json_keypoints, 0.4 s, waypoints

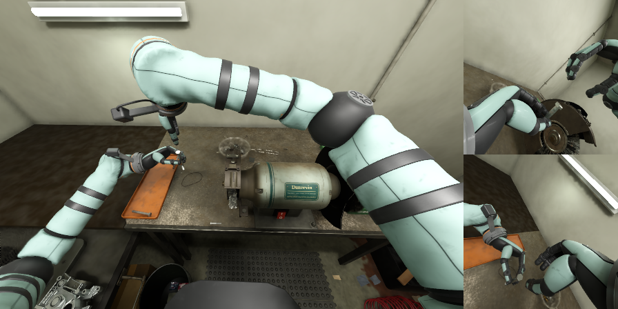R 428 166 308, 0 0 -100, 90 44 0, 28, tips 13 19 104, 18 60 106, 3 59 105. L 430 173 218, -42 -91 4, -91 42 1, 3, tips 12 -31 104, 17 -46 106, 3 -47 105. Base. Head 2 40. Camera 103 5 550, 73 2 -68, 3 -100 0
{"right": {"points": [427.9, 166.1, 427.8, 406.0, 155.4, 307.9, 449.3, 176.3, 307.7], "thumb": [13.2, 18.6, 104.4], "index": [18.2, 59.6, 105.7], "middle": [3.0, 59.1, 104.9]}, "left": {"points": [479.5, 281.8, 213.0, 419.2, 177.5, 217.6, 440.0, 168.0, 217.5], "thumb": [12.0, -31.0, 104.2], "index": [17.4, -46.1, 105.7], "middle": [3.5, -46.8, 105.4]}, "base": [0.0, 0.0, 0.000], "head": [0.031, 0.699]}

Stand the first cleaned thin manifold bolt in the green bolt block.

{"right": {"points": [420.3, 173.2, 375.6, 402.9, 164.0, 254.8, 448.8, 179.0, 256.7], "thumb": [13.2, 18.7, 104.4], "index": [18.1, 59.6, 105.7]}, "left": {"points": [479.5, 281.8, 213.0, 420.5, 176.9, 217.6, 438.7, 168.6, 217.5], "thumb": [13.0, -44.9, 99.2], "index": [16.8, -36.4, 101.8], "middle": [3.4, -41.3, 102.8]}, "base": [0.0, 0.2, 0.000]}
